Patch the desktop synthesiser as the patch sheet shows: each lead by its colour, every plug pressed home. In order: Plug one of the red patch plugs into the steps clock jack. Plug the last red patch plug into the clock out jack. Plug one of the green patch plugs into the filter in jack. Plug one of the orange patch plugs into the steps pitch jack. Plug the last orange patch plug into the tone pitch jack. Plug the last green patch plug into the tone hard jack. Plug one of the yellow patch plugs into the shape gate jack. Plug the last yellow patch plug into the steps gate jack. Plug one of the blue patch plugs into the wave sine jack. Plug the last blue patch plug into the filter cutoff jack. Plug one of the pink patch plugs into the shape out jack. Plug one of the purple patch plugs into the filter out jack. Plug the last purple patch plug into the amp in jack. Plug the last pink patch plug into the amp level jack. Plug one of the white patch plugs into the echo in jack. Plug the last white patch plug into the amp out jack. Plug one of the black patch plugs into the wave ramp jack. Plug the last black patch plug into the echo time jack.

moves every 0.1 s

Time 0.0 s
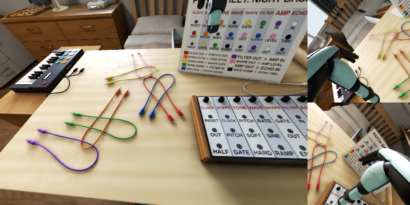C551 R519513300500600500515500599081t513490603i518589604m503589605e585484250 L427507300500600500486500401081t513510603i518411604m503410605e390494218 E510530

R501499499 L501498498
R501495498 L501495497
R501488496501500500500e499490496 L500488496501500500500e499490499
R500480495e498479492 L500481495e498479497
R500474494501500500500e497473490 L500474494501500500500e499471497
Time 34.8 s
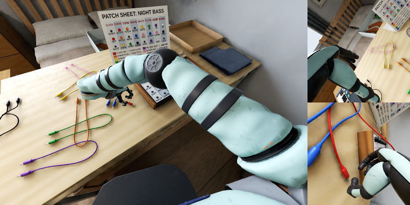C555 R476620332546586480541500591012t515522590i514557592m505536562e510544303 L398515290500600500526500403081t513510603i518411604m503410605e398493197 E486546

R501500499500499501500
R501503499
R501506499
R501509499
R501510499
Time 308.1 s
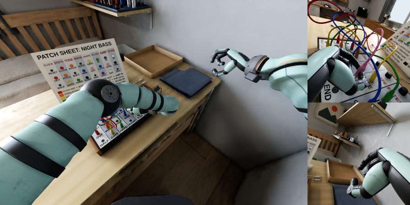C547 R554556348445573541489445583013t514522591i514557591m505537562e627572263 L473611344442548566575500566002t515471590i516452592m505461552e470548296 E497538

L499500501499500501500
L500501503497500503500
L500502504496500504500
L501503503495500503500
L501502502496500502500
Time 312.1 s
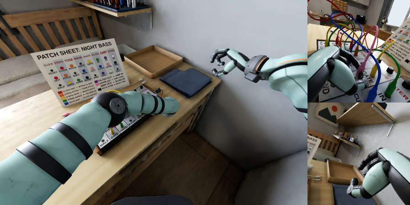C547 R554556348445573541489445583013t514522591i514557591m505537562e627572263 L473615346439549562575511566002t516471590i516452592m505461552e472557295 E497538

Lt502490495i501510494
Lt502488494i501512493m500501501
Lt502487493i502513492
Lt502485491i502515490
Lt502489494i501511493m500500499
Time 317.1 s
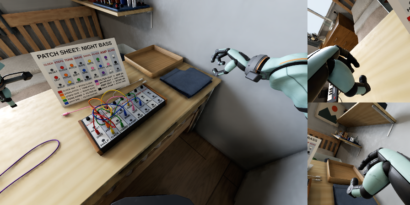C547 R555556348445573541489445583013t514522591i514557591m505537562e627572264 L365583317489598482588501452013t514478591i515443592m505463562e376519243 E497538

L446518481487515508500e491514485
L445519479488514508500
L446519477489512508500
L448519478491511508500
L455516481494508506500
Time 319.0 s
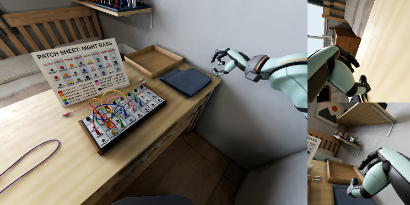C547 R555556348445573541489445583013t514522591i514557591m505537562e627572264 L324598300467588466572500430013t514478591i515443592m505463562e372528233 E497538

B504489510
L503498500 B508477520
L505496501 B512465529
B516456537
B519450544
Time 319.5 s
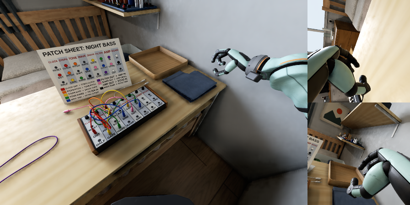C547 R556556348445573541489445583013t514522591i514557591m505537562e628572264 L325598301467588466572500430013t514478591i515443592m505463562e373528234 E497538

B521445548
B522442550
B521443549
B520447546
B518453541
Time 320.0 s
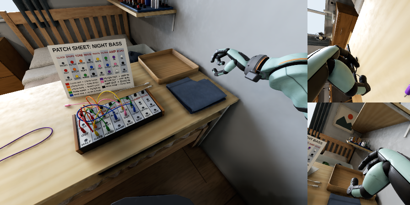C547 R555556348445573541489445583013t514522591i514557591m505537562e627572264 L324598300467588465572500430013t514478591i515443592m505463562e371528233 E497538

B514461534
B510471525
B506482515
hold
hold
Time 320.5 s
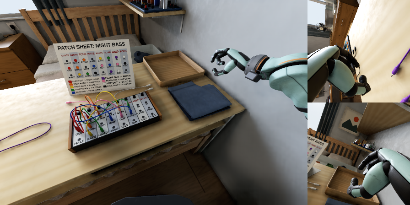C547 R554556347445573541489445583013t514522591i514557591m505537562e626572263 L324598300466588465572500430013t514478591i515443592m505463562e370528232 E497538

hold
hold
hold
hold
hold
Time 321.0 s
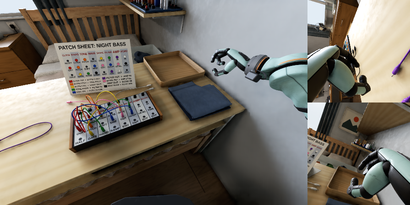C547 R555556348445573541489445583013t514522591i514557591m505537562e627572264 L324598300467588465572500430013t514478591i515443592m505463562e372528233 E497538

hold
hold
E511499
E536497
E569495
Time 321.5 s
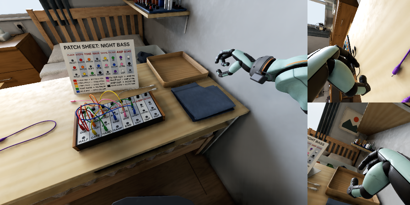C547 R561556345448573544493445583013t514522591i514557591m505537562e629572257 L328599309465588467568500427013t514478591i515443592m505463562e372528240 E500537

E601492
E623491
E631490
E623491
E601492
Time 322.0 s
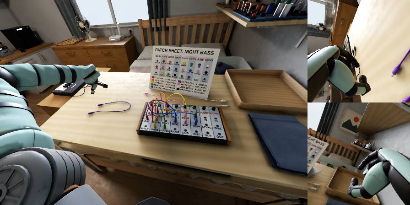C542 R617558289483573566543445572013t514522591i514557591m505537562e622574178 L407600395453588494513500401013t514478591i515443592m505463562e403530313 E536535

E568495
hold
hold
hold
hold
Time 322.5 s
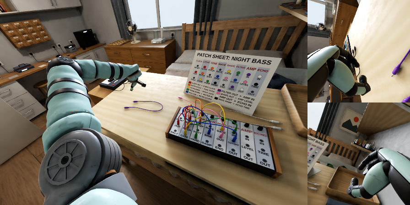C539 R628559260499573568558445560013t514522591i514557591m505537562e607575151 L449601412452588505490500401013t514478591i515443592m505463562e425531333 E550534

hold
hold
L499501499
L497513500
L495528501e510507508
L494539502e514512511
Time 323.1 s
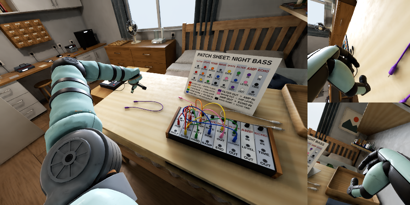C539 R628559260499573568559445560013t514522591i514557591m505537562e607575151 L448608413452588505489500401013t514478591i515443592m505463562e427532336 E550534

L493542502
L494535501501501500500
L495524500
L497511499500500500500
hold
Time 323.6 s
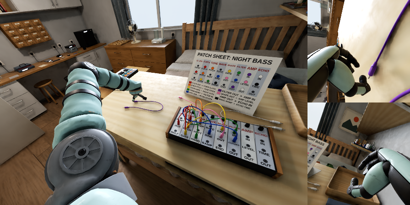C539 R628559260499573568558445560013t514522591i514557591m505537562e607575151 L445625414452588505489500401013t514478591i515443592m505463562e433538340 E550534

hold
hold
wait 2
L500500500501499501500
L500503500501498501500
L500506500500498501500
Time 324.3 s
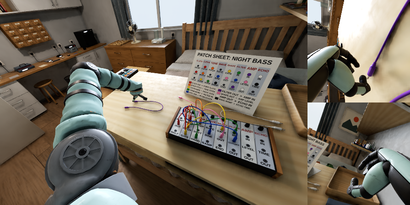C539 R628559260499573568559445560013t514522591i514557591m505537562e607575151 L445626414451587505491500400013t514478591i515443592m505463562e435539341 E550534

L500509499500498501500
L499510499
L500509499500499500500
L500507499
L500505499
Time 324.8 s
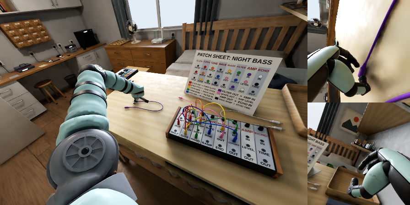C539 R628559260499573568559445560013t514522591i514557591m505537562e607575151 L445632414450587503493500400013t514478591i515443592m505463562e438542342 E550534

L500502499
L500500499
hold
Li499500500
hold
L499499499
L499499499t501497500i500503500
Lt501495500i501505500
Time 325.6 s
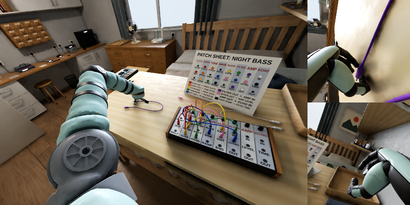C539 R628559260499573568559445560013t514522591i514557591m505537562e607575151 L445633414450587503493500400012t514478591i514443592m505463562e439543343 E550534

hold
Li500505500
Li500505500
Lt500499500i500505500
Lt500498500i501505500
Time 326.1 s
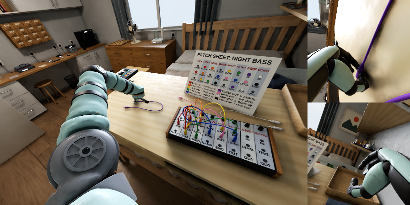C539 R628559260499573568559445560013t514522591i514557591m505537562e607575151 L445633414450587504493500400004t515473591i515450592m505463562e439543343 E550534

Lt500497500i500501500
Lt501495497i501506497m500500499
Lt502488493i503512492m500500497
Lt502486491i503515490
L500497499t502483490i504516489m500500497
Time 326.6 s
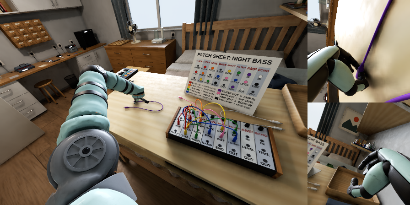C539 R628559260499573568559445560013t514522591i514557591m505537562e607575151 L445633414450587503493500400002t515472590i515452591m505463560e439543343 E550534

L502486498500497500500m500500497
L504472497500494500500t501485492i503515491
L508456496501489500500t501491496i502510495m500500497
L512445494500483501500
L518443490500479501500t501489494i502512493m500500497
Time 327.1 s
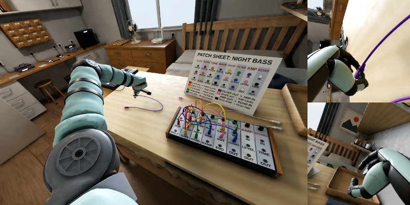C539 R628559260499573568558445560013t514522591i514557591m505537562e607575151 L449616413450587496510501400001t515471590i516452591m505463556e436535340 E550534

L524446487500477500500t502487493i503514491
L532453483499474500500t502485492i503515490m500500498
L539460479499472501500t502483490i503516488m500499498
L544467476500472501500i504517488e550485506
L546472474500471501500e553489504
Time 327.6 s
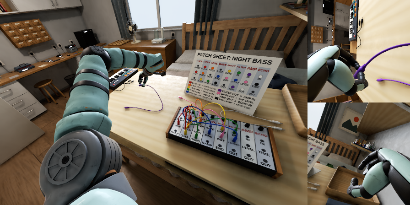C539 R628559260499573568559445560013t514522591i514557591m505537562e607575151 L468593403459587473555500417000t515471590i516453591m505463553e451527342 E550534

L548475472502471499500e550492501
L549479470504471496500e543494498
L548481469509472493500
L547483468514473491500
L547485465517475491500
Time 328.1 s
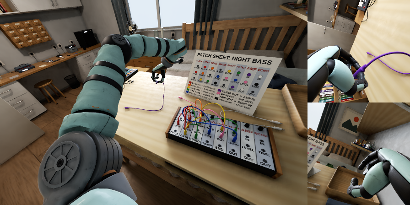C539 R628559260499573568559445560013t514522591i514557591m505537562e606575151 L495582387485594470590501457001t514471590i516453591m505462553e468522342 E550534

L547486463520478492500
L546488462522481493500
L546490460524484494500
L546492459526490495500
L546494458526497495500e532491488
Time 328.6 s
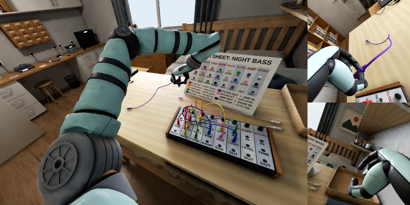C539 R628559260499573568559445560013t514522591i514557591m505537562e606575151 L522577368501599513599501487001t514471590i516453591m505462553e477518339 E550534

L544496456526500495500e540491484
L543497454527500496500e547492478
L541499454526500496500t503484491i503515490e552493471
L540502454525500496500t503487493i503513492e555497464
L537505452524500496500t502488494i502512493e554502459
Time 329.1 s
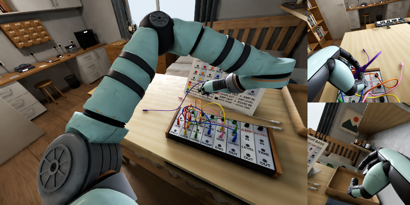C539 R628559260499573568559445560013t514522591i514557591m505537562e606575151 L547576345507580560599501488001t515471590i516453591m505462553e503513325 E550534

L534507451522500496500t502491496i502509495e553506452
L530510449520500496500t501492496e550511446
L523515447518500497500t502490495i500511494e542516446
L513521448515500497500t502488493i498512492
L504529451511500498500t503488494
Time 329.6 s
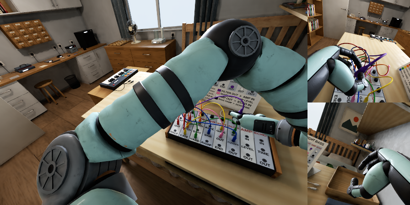C539 R628559260499573568559445560013t514522591i514557591m505537562e606575152 L563583318510551585599500489001t514471590i518453592m505462553e528520298 E550534

L500540464t503488493
L500547479t504486492i502514490
L500546494t503484491i503515489
L500539505t503482490i503517488
L500528508t502482489i504516488
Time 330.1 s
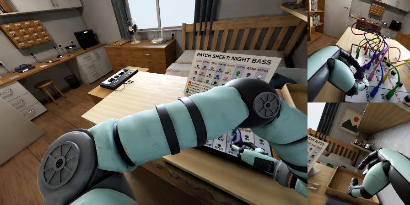C539 R628559260499573568559445560013t514522591i514557591m505537562e606575152 L564607308509547588599501489001t516471590i516453591m505462553e536541291 E550534

L500518506500501499500
L499509503
Lt502486492i503513491
Lt501491495i502510494m500499499
Lt501493497i502508496
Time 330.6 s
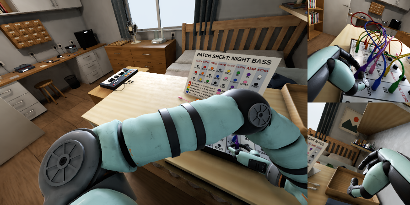C539 R628559260499573568559445560013t514522591i514557591m505537562e606575152 L565612310510547588599500488001t516471590i516453591m505462552e536545292 E550534

Li501508495
hold
L498499501
hold
L498499501
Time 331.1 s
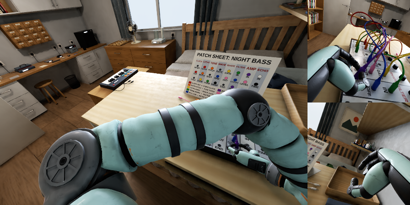C539 R628559260498573568559445560013t514522591i514557591m505537562e606575152 L565612310511547588599500488002t516472590i515453591m505461552e536545292 E550534

hold
hold
L499500502502500502500
L500502503503500503500
L500503504504500504500e502513492
L501503504505500505500e501515492
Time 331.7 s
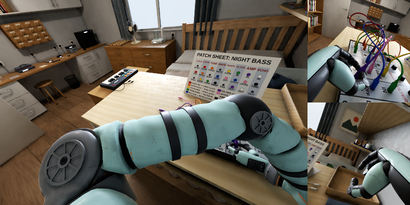C539 R628559260499573568559445560013t514522591i514557591m505537562e606575152 L565614311508544589599505488002t516472590i515453591m505461552e537549290 E550534

L501502503504501504500
L499502502502501503500
L499500501501500501500
hold
hold
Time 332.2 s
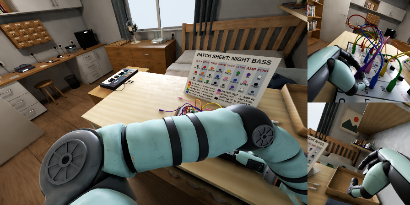C539 R628559260499573568559445560013t514522591i514557591m505537562e606575152 L566615312506541591599510488002t516472590i515453591m505461552e537552287 E550534

L498499502
L497501503e499505505
L496502502e499507506
L496501502e499506504
L496501502e499505503
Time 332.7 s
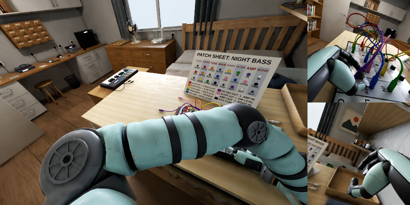C539 R628559260498573568559445560013t514522591i514557591m505537562e606575152 L565616313507541591599510488002t516472590i515453591m505461552e537553289 E550534

L496501501e499505503
Le500505502
Lt499492496m500501501
L499500501
L499499500
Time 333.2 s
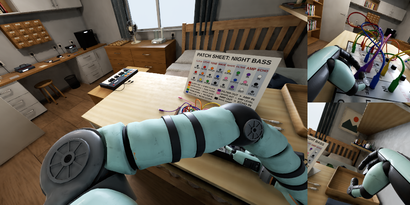C539 R628559260498573568559445560013t514522591i514557591m505537562e606575152 L564617314507541591599510488002t516472590i516453591m505462552e536554291 E550534

L498498498
L498498497
L498498496
L498498496
L498499496t499490495i502510494
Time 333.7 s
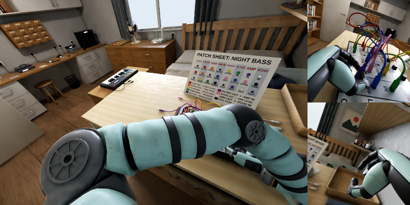C539 R628559260499573568559445560013t514522591i514557591m505537562e606575152 L564616312507541591599510488002t516472590i516453591m505462553e537554290 E550534

L498499496t500488494i503511493
L498499497t500486492i503513491
Lt500484491i503515490
Lt501482490i504516488
Lt500481489i504517487
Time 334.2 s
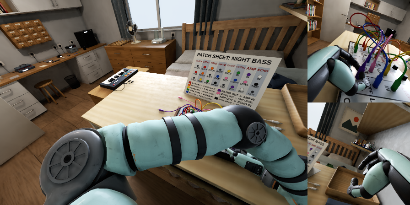C539 R628559260498573568559445560013t514522591i514557591m505537562e606575152 L564617311507541591599510488002t516472590i516453591m505462553e537554289 E550534

hold
L499499498
L500499498
L500500498
L500500498
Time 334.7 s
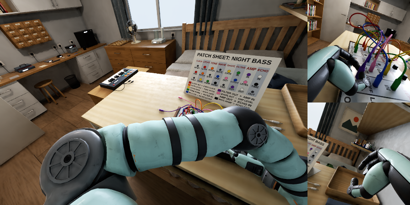C539 R628559260499573568559445560013t514522591i514557591m505537562e606575151 L565617311506541591599510488002t516472591i516453592m505462553e537555288 E550534

L500500499
L499501499
L499502499
L499503499
L499504499
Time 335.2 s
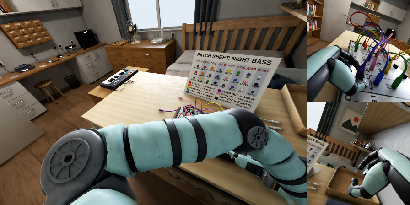C539 R628559260499573568559445560013t514522591i514557591m505537562e606575152 L565618311506540591599510489002t516472591i516453592m505462553e537556288 E550534

L499505499
L500505500
L500504500e499509500
L499503499e499509501
L499504500e499508500
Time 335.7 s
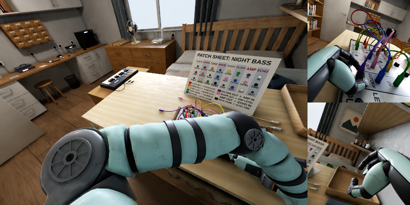C539 R628559261499573568559445560013t514522591i514557591m505537562e607575152 L565620311507540591599510488001t517471590i516453592m505462553e537559289 E550534

Le500507499
hold
hold
hold
L499501500t500486492i503514491
L499500500t500495498i501505498
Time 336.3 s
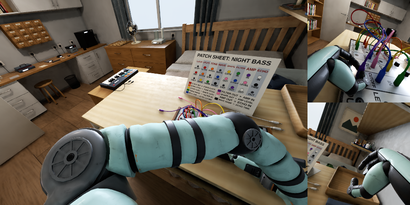C539 R628559261499573568559445560013t514522591i514557591m505537562e607575152 L565620311507541591599510488001t517471590i516452592m505462553e537559289 E550534

L499497499t500501500i500499500
L499494498t500502500
L499489496t500502500i500498500
L498484493t500503500i500498499
L497480492t499506500i499494499m500500502
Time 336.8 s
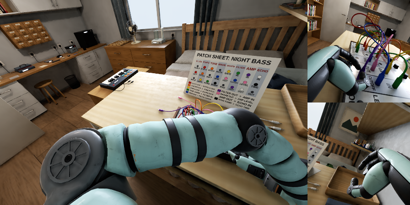C539 R628559260499573568559445560013t514522591i514557591m505537562e606575152 L565616308507541591599510488005t517473590i516450592m505462553e537555288 E550534

L496476493500501500500t498505501i499493500m500501505
L493470496496505501500t498503500i499495500m500502506
L488465500491509502500t498501500m500501506e492456520
L483461506489512502500m500500505e486450525
L482460510488514503500e479447526
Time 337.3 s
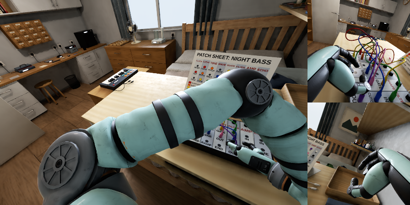C539 R627559260498573568559445560013t514522591i514557591m505537562e606575152 L561599307518551584596510473012t515478591i514443592m505464560e533533296 E550534

Re500501500 L480462515487516505500e472449529
L477465518486518506500m500500501e464455534
L477466522485519508500e455459538
L477469526485520510500e447465540
L477473529485521511500e441472538
